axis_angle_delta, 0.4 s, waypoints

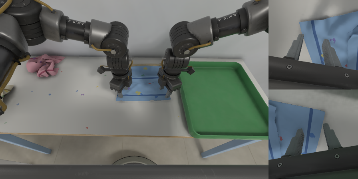R 476 -148 46, 0 0 -100, -92 -40 0, 43. L 476 55 45, 0 0 -100, 90 -44 0, 41. Base. Head 0 55. Camera 123 0 566, 57 0 -82, 0 -100 0

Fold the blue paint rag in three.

right position: 0.4 0.1 -1.8; rotation: 0.00 0.00 -1.00 24.7; gripper: 4.0
left position: 0.4 -0.1 -1.8; rotation: 0.00 0.00 1.00 25.0
base: 0.0 0.0 0.0
